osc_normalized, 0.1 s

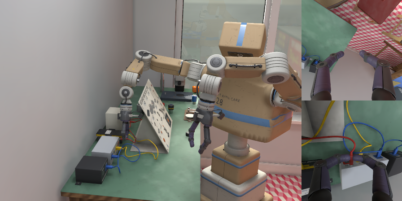R 473 -331 62, 22 24 -95, 70 64 32, 3, tips 0 -11 129, 0 9 130. L 500 157 231, 17 -4 -98, 26 97 0, 40, tips 0 28 146, 0 -28 147. Base. Camera 1339 878 785, -61 -72 -33, -76 65 1

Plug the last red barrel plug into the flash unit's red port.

[-0.010, 0.010, -0.043, 0.009, 0.002, -0.015, 1.00, 0.000, 0.000, 0.000, 0.000, 0.000, 0.000, 0.000, 0.000, 0.000, 0.000, 0.000, 0.000, 0.37, 0.000, 0.000, 0.000, 0.000, 0.000, 0.000, 0.000, 0.000, 0.000]
